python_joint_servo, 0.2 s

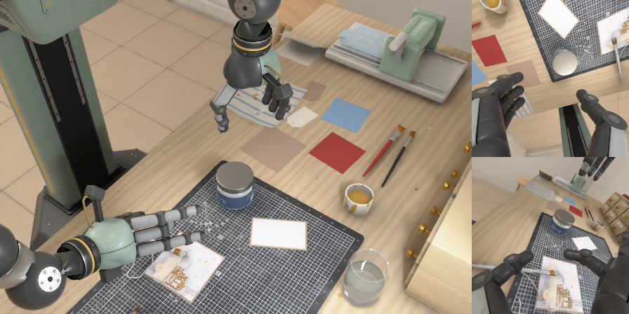R joints 74 70 -92 92 -36 53 102, 521 -241 90, 3 92 -39, 89 16 44, 43, tips 0 -34 132, 23 102 129, 0 26 131, -23 98 133. L joints 123 -3 -120 75 -69 41 -128, 561 -27 190, -3 2 -100, -41 -91 -1, 84, tips 0 52 145, 23 -50 147, 0 -50 146, -23 -50 147. Torso joints 620. Camera 918 -558 772, -40 55 -74, 81 59 0
right.servo_j([1.290, 1.222, -1.613, 1.601, -0.627, 0.932, 1.776])
right.gripper.move(0.043)
right.move_thumb(0.000, -0.034, 0.132)
right.move_index(0.023, 0.102, 0.129)
right.move_middle(0.000, 0.026, 0.131)
right.move_ring(-0.023, 0.098, 0.133)
left.servo_j([2.144, -0.054, -2.101, 1.315, -1.205, 0.713, -2.234])
left.gripper.move(0.084)
left.move_thumb(0.000, 0.052, 0.145)
left.move_index(0.023, -0.050, 0.147)
left.move_middle(0.000, -0.050, 0.146)
left.move_ring(-0.023, -0.050, 0.147)
torso.move(0.620)

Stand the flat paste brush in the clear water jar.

right.servo_j([1.475, 1.161, -1.753, 1.528, -0.836, 0.958, 1.421])
right.gripper.move(0.031)
right.move_thumb(0.000, -0.027, 0.129)
right.move_middle(0.000, 0.021, 0.131)
right.move_ring(-0.023, 0.101, 0.130)
left.servo_j([2.164, -0.026, -2.103, 1.337, -1.215, 0.722, -2.250])
left.move_thumb(0.000, 0.051, 0.145)
